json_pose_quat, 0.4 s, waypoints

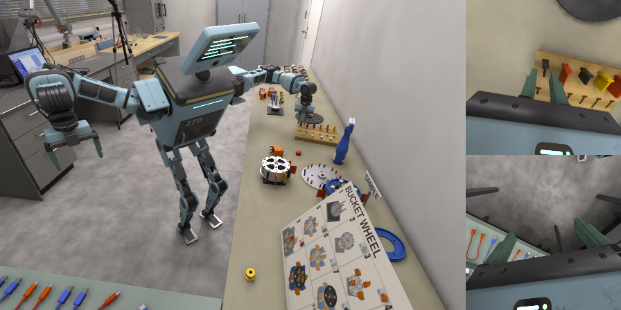R 274 -577 240, 0 0 -100, 0 100 0, 110. L 319 598 50, 1 0 -100, 85 53 0, 24. Base. Camera 1066 -607 708, -62 54 -57, 64 77 3
{"right": {"position": [0.274, -0.577, 0.240], "rotation": [0.001, 0.000, 1.000, -0.001], "gripper": 0.110}, "left": {"position": [0.319, 0.598, 0.050], "rotation": [0.003, 0.483, 0.875, 0.001], "gripper": 0.024}, "base": [0.000, 0.000, 0.000]}

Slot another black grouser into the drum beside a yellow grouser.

{"right": {"position": [0.274, -0.577, 0.241]}, "left": {"position": [0.320, 0.598, 0.045], "rotation": [0.003, 0.483, 0.875, 0.002]}}
